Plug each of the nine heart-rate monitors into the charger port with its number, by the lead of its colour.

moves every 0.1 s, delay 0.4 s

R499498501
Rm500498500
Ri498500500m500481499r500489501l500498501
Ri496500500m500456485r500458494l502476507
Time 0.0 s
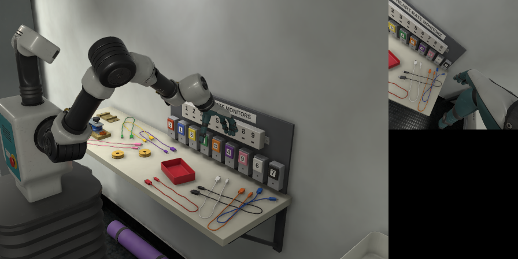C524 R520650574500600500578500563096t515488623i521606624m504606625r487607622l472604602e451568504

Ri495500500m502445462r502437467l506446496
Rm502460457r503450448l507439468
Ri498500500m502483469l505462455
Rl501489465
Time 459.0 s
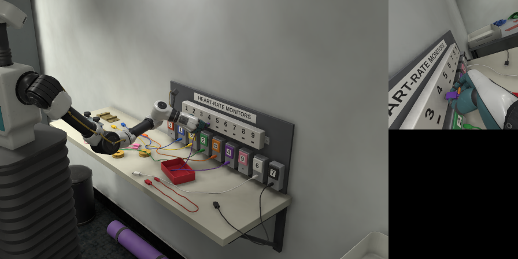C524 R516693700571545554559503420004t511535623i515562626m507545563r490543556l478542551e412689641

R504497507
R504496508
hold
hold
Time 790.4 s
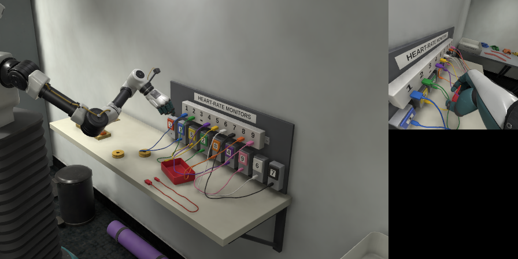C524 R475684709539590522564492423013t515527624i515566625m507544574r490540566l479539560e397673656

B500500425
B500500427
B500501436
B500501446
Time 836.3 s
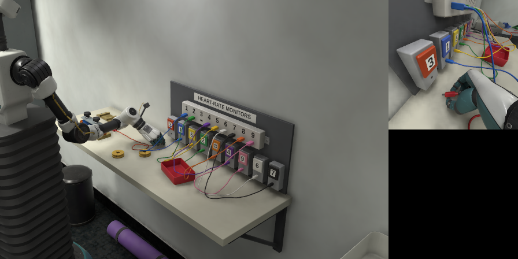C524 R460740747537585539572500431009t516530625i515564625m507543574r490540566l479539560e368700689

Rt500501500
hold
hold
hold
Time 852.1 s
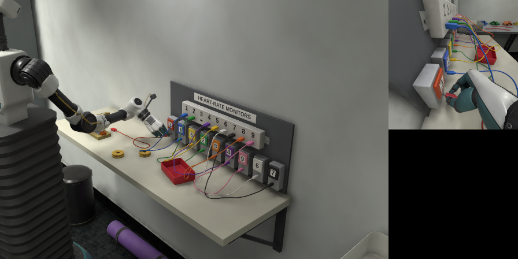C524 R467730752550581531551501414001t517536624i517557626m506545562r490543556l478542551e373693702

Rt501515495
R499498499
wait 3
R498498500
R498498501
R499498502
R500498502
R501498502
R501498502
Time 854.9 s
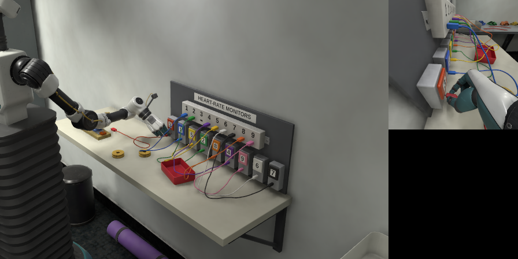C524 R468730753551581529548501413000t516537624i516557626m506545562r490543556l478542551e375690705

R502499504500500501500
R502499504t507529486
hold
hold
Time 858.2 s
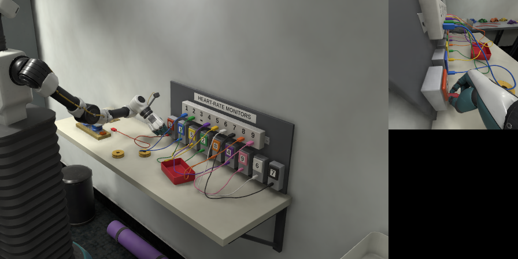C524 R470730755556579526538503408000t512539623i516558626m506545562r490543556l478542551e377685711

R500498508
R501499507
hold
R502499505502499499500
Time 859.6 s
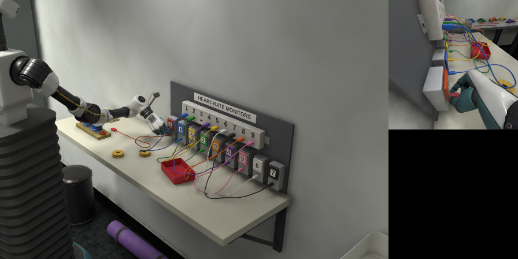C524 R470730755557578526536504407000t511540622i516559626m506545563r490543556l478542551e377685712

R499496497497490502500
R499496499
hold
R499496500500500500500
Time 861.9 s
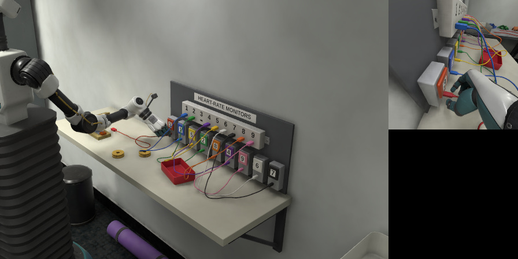C524 R467731752542585533561500421009t515529624i516565625m506543573r490541565l478539559e374693700

Rt500503500i500496500
hold
Ri500496500
Rt500503500i500496500
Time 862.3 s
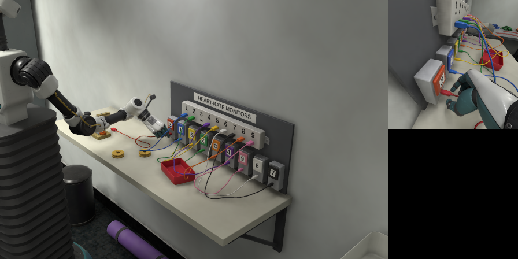C524 R466731751541585534563500423009t515529624i516565625m506543574r490540566l478539560e373695698

Ri500496500
Rt500503501i500501500
Rt500503501i500501500
Rt500504500
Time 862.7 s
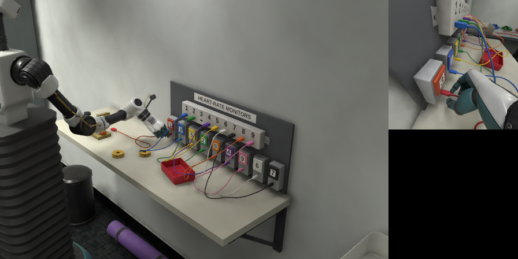C524 R466731751541585534563500423005t515532624i516561625m506543574r490540566l478539560e373695698

Rt500505500
Rt500502500i500499500
Rt501509497i502489497m500500499r500500499l501500499
Rt502515494i503483494m500500497r500500497l501500497
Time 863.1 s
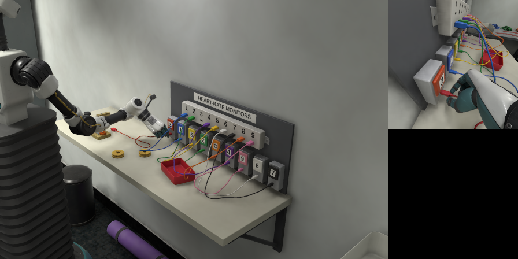C524 R466731751541585533563500423002t515535625i516561626m506543574r490540566l478539560e373695698

hold
Rt501514495m500500497r500500497l501500497
Rt502517493i503483493m500500497r500500497l501500498
Rt502520492i503480492m500500497r500500497l500500498
Rt503523490i504477490m500500497r500500497l500500498
Rt503521491i504478491m500500497r500500497l500500498
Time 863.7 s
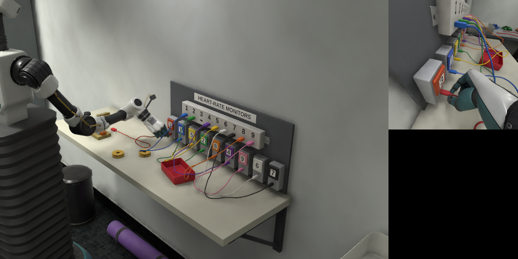C524 R466731751541585533563500423000t515539624i516558625m506543571r490540564l479539557e373695698

R499498502501502499500t503522490i504478490m500500497r500501498l500501498
R499498503502506498500t503523489i504477489
R499497505502506498500t503524489i504476489m500501498l500501499
R501496506500504500500t503525488i503475487r499501499l500501499
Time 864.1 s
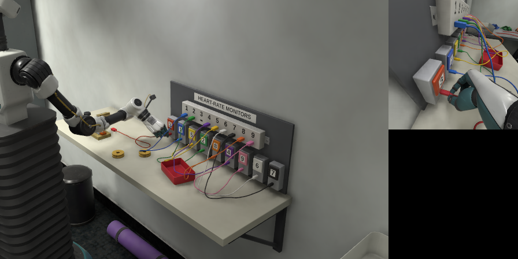C524 R466731751541585533563500423000t515540624i516557625m507544568r490540560l479539554e373695698

R502496506499501501500t503526488i504473487
R502496506499501501500t504526487i505472486r500501499
R503496507500501500500t505527486m500500499r500501499
R504497507501502499500t505528486i506470484
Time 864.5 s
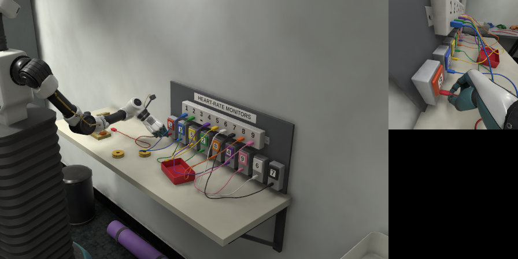C524 R466731751544584532558500419000t515541623i516557625m507544565r490541558l479541552e373694700

R505497507r500501499l500501499
R505496508501501499500
R505496509
hold
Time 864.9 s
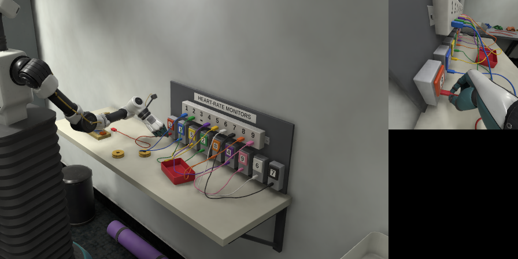C524 R466731751543585529556500417000t513542623i516558625m507545564r490542557l478541552e374692702

R505496508
hold
hold
R503497504501496499500
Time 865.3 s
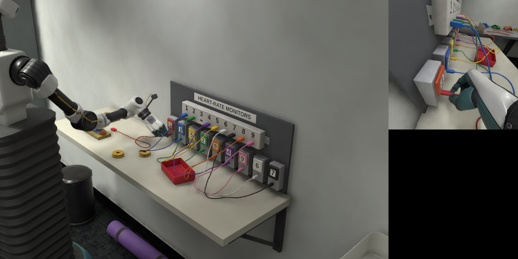C524 R466731751544585528554500416000t513543623i516558625m507545563r490543556l478542551e375691704

R501497500501492499500
R499497498501491499500
R498497497501492499500
R498497498
hold
R498496499500499500500
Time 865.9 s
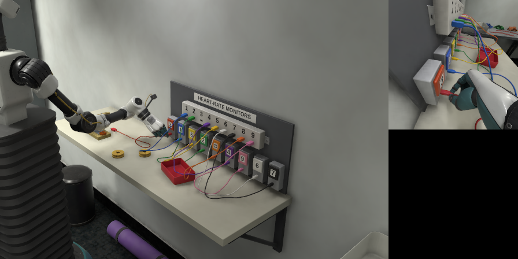C524 R466731751543585531559500419000t514543623i516558625m507545563r490543556l478542551e374693702

R498497499
hold
Rt504526487i506472486
Rt502515493i503482492m500500502r500499502l500499501
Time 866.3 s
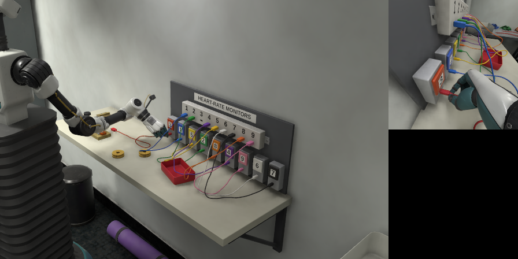C524 R466731751541585533563500422000t514543623i516557625m507545563r490543556l478542551e373695698

Rt501496500i501499499m500499508r500498506l501498505
Rt500486501i499509500m500499506r500499505
Rt500485501i499510500r500499503l500499503
Rt500487501i499509501m500500502r500500502l500500502
Rt500496501i499503501r500500502
Rm500500502r500500502l500500502
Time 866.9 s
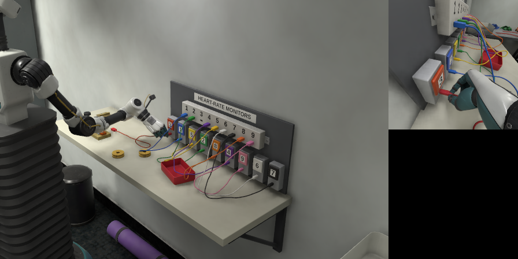C524 R466731750541585533563500422000t515541623i516557625m507544566r490541559l478541553e373695697

R498496499i500499500m499500502r500500502
R496488497m499500502r500500502l500500502
R492480493m500500502
R486475488r500500501
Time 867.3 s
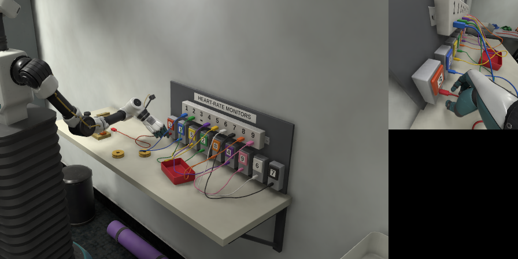C524 R466731750541585534563500423014t515526624i515567625m507543571r490541563l478540557e373695697

R482476485l501499501
R482478484
R485482486
R491489492
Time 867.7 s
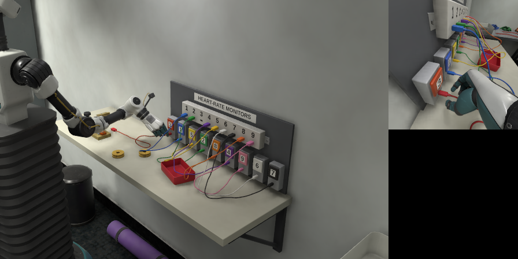C524 R464728749541585534563500423012t515527625i515566625m506543573r490541565l478540559e372696696

hold
R499498500
hold
Rt500498500i500501500
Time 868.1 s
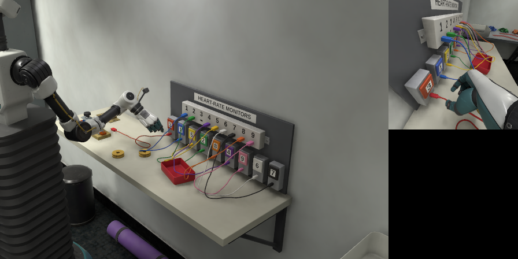C524 R458719743541585534563500423012t515527625i515566625m507543574r490541566l479539560e369699690

R494492499501500499500t500496500i500504500
R488484497501499499500
R481480498501495500500
R477481501500491502500
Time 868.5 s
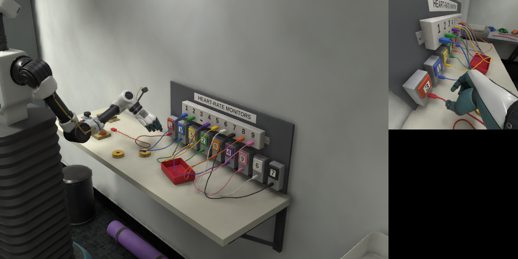C524 R457719743541585534563500423012t515527625i515566625m507543574r490541566l479539560e369700689

R477488506499487504500
R481495510497485505500
R485501512497485506500
R487503512497485506500
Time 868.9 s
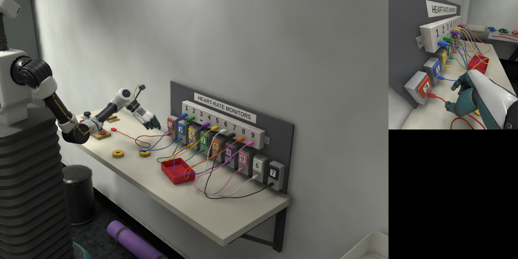C524 R455715742541584535564500423018t515524625i515570625m507543574r490541566l479539560e367701688

R489503510498488505500
R490502508498491503500
R493500505499494502500
hold
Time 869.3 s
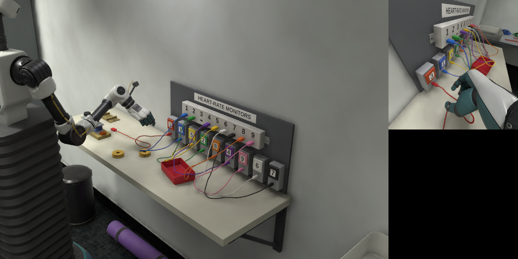C524 R446712746528588540578503438018t515523625i515570625m507543574r490541566l479539560e364702687

hold
R499499500
hold
hold
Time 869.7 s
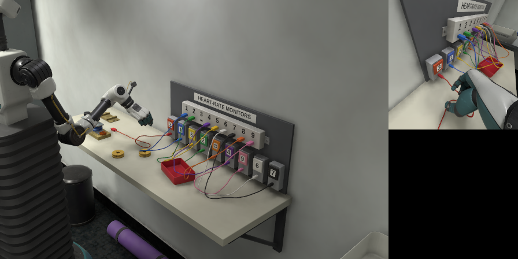C524 R442713749518590540585506448018t515523625i515570625m507543574r490541566l479539560e363702688

hold
B494499507
B480496522
B465493539
B456491548
B456491547
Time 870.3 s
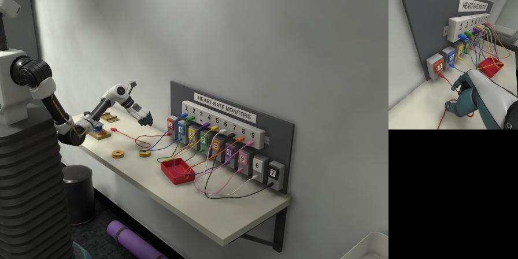C524 R442714749517590540586506449018t515523625i515570625m507543574r490541566l479539560e363702688

B466493535
B482496519
hold
hold
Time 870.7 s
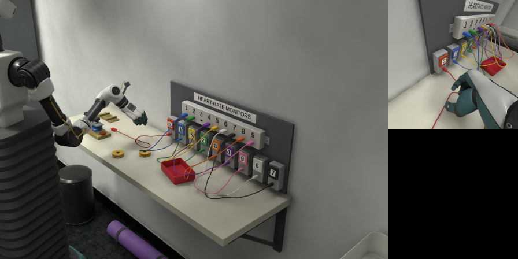C524 R432714751513590542590507458018t515523625i515570625m507543574r490541566l479539560e359702681

hold
hold
R497495493501500499500
R498496495
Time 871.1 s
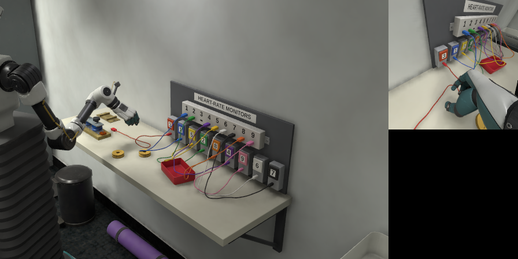C524 R424713749510590543593507464018t515523625i515570625m507543574r490541566l479539560e356702677

hold
hold
hold
hold
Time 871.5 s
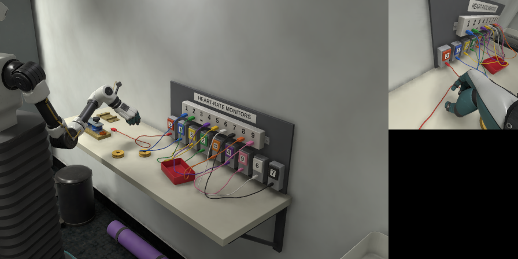C524 R424714751511590543593506464018t515523625i515570625m507543574r490541566l479539560e356702677

R497499507500495500500
R496499513499490501500
R495498519499485501500
R495497522499483501500
